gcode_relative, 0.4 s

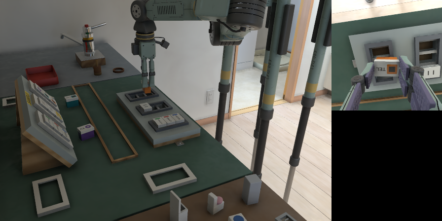R 542 -27 99, 1 1 -100, 15 99 1, 43. Base. Camera 946 974 540, -38 -80 -47, -90 43 0

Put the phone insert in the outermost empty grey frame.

G91 G1 X-12.4 Y-10.3 Z-8.1 A0.3 B-0.3 C6.1 S31.3
